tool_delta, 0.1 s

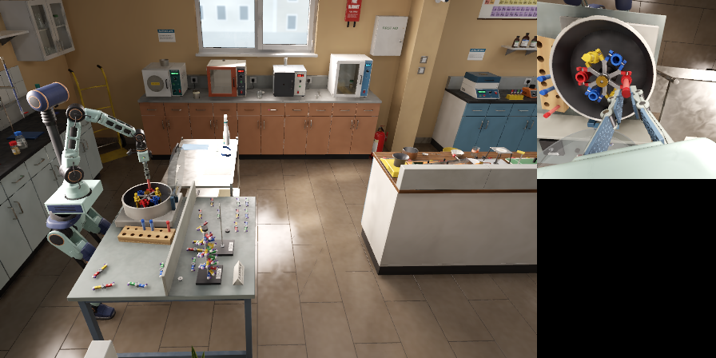R -781 1094 1897, 1 100 0, -37 0 93, 18. Base. Camera 1351, 1 51 86, 100 -1 0

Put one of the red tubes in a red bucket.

R499500533500500500495 B500500500
